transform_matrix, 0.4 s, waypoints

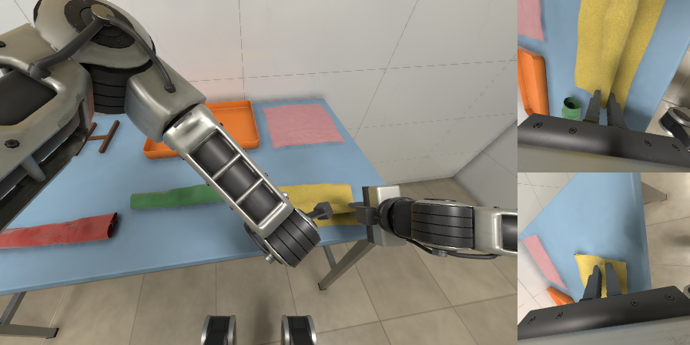R 370 -234 20, 59 9 -80, -80 -6 -59, 9. L 352 -22 22, 59 10 -80, -80 -7 -60, 12. Base. Head 0 49. Camera 118 0 443, 66 0 -75, 0 -100 0
right matrix: 0.104 -0.802 0.588 0.370 -0.994 -0.064 0.088 -0.234 -0.033 -0.594 -0.804 0.020; gripper: 0.009
left matrix: 0.110 -0.801 0.589 0.352 -0.993 -0.066 0.095 -0.022 -0.038 -0.596 -0.802 0.022; gripper: 0.012
base: 0.000 0.000 0.000
head: 0.000 0.849

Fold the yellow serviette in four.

right matrix: 0.104 -0.811 0.575 0.376 -0.994 -0.070 0.082 -0.233 -0.026 -0.581 -0.814 0.028; gripper: 0.028
left matrix: 0.110 -0.810 0.576 0.358 -0.993 -0.073 0.088 -0.021 -0.029 -0.582 -0.813 0.029; gripper: 0.028
head: -0.001 0.850
